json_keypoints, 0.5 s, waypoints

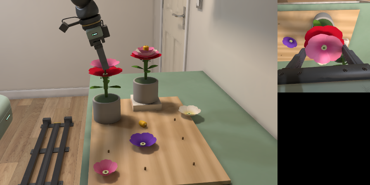R 451 200 1006, 26 3 -97, -7 100 1, 92. Base. Camera 455 -760 1275, 11 92 -37, 99 -12 0
{"arm": {"points": [419.9, 197.0, 1122.3, 454.6, 144.2, 1005.9, 446.5, 255.7, 1006.7]}, "base": [0.0, 0.0, 0.000]}

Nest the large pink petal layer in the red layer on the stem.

{"arm": {"points": [420.1, 197.2, 1106.4, 454.8, 144.7, 990.0, 446.7, 255.9, 990.8]}, "base": [0.0, 0.1, 0.000]}
